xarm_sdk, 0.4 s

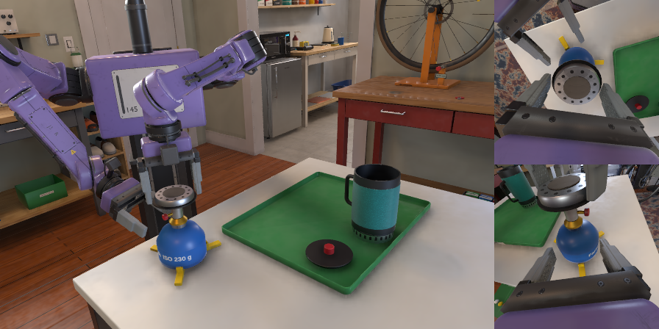R 514 -31 87, 61 66 -44, 74 -68 0, 84. L 561 18 171, 0 0 -100, -7 100 0, 94. Camera 1281 4 506, -90 22 -37, 26 96 -6
right.set_servo_cartesian([514.4, -31.2, 87.4, 179.9, -64.1, 47.5])
right.set_gripper_position(760)
left.set_servo_cartesian([560.6, 17.7, 171.3, 179.9, -0.1, -175.7])
left.set_gripper_position(848)

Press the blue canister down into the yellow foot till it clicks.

right.set_servo_cartesian([549.2, 5.0, 100.7, 179.6, -75.8, 48.0])
left.set_servo_cartesian([560.5, 17.9, 170.8, 179.9, -0.1, -175.7])
